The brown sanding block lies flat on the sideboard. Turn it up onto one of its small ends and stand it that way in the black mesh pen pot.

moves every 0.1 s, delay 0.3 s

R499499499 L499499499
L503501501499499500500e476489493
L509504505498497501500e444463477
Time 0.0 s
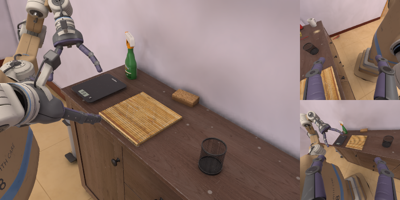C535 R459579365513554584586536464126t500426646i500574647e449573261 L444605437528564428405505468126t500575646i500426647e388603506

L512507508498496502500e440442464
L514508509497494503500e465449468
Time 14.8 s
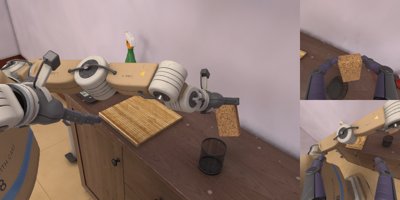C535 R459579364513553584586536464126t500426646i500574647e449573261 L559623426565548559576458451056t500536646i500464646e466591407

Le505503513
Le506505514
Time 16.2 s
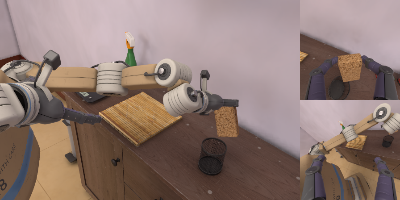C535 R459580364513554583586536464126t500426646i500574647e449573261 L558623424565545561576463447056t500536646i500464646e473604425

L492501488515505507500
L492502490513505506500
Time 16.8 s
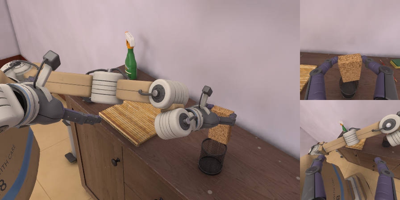C535 R459579364513554584586536464126t500426646i500574647e449573261 L555623414567533566571494430056t500536646i500464646e472604415

hold
hold
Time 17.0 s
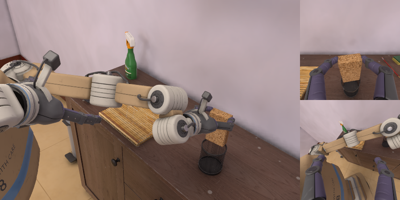C535 R459579364513553584586536464126t500426646i500574647e449573261 L554625412567532567571499429056t500536646i500464646e471605413

hold
hold
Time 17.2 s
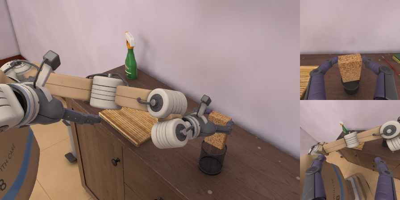C535 R459579364513553584586536464126t500426646i500574647e449573261 L553626412567532567570500429056t500536646i500464646e471607414

hold
L497499504
hold
L498499503
L498498502
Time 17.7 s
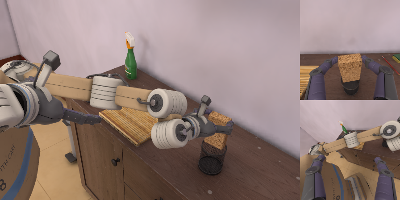C535 R459579364513553584586536464126t500426646i500574647e449573261 L553627412567532567570500429056t500536646i500464646e471607414

hold
hold
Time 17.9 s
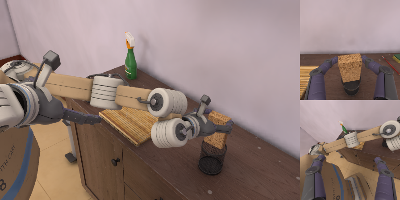C535 R459579364513553584586536464126t500426646i500574647e449573261 L553627413567532567570500429056t500536646i500464646e471607414

L494501503498500497500
L492503506496500494500e503519513
L493504506495500492500e503522515
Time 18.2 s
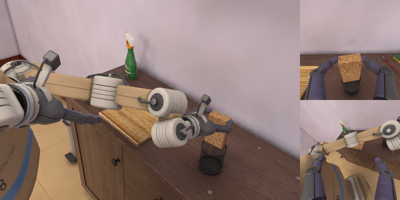C535 R459579364513553584586536464126t500426646i500574647e449573261 L553627413567532567570500429056t500536646i500464646e471607414

L495504505495500492500e502518513
L496505503e501512509
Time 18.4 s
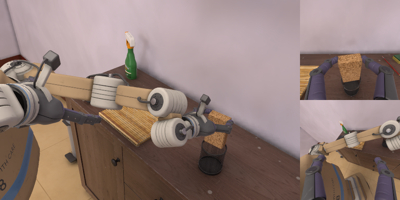C535 R459579364513553584586536464126t500426646i500574647e449573261 L553627413568531566570498429056t500536646i500464646e472608415

L496507502e500508505
L495505503e500507505
